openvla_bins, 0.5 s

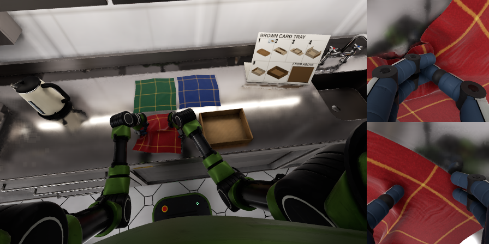R -39 48 947, 0 49 87, 68 64 -36, 58, tips 0 -38 146, 12 36 147, -12 38 147. L -223 54 937, 0 49 87, 58 -71 40, 0, tips 0 0 143, 12 0 145, -12 0 145. Base. Camera 873, 0 -48 -88

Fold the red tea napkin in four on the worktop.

128 128 128 128 128 128 114 128 128 128 128 128 128 128 126 127 128 126 124 128 128 128 0 128 128 128 128 128 128 128 128 128 128 128 128
